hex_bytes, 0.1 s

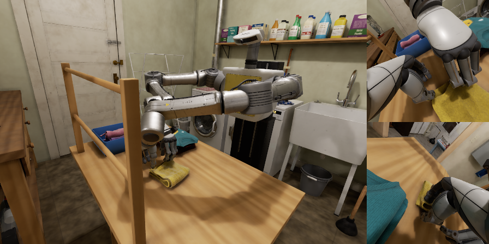R -58 408 680, -7 99 -8, 66 -1 -75, 36, tips 14 25 134, 25 77 135, 7 77 135, -11 77 131. L -123 409 622, 12 99 10, 65 -1 -76, 34, tips 14 -26 134, 25 -76 135, 7 -76 135, -12 -76 131. Base. Camera 1252, 1 34 94, 100 -4 0

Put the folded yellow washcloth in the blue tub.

7EF7F978B8148057FBA788008008008008008008008008008008008007FC7F57A082D8037FEAB8800800800800800800800800800800800800800800800
